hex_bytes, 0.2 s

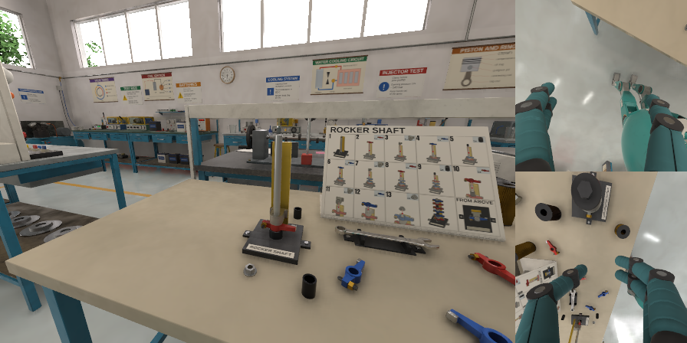R 704 -44 147, -7 100 -1, -10 -2 -99, 40, tips 0 -29 145, 12 28 147, -12 28 147. L -366 -61 102, -1 100 0, 100 1 7, 126, tips 0 75 145, 12 -74 147, -12 -74 147. Base. Head 5 15. Camera 283, 0 26 97, 100 0 0

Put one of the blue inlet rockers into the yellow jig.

800800800800800800ADF80080080080080080080080080080080080080080080000080080080080080080080080080085D722801800800
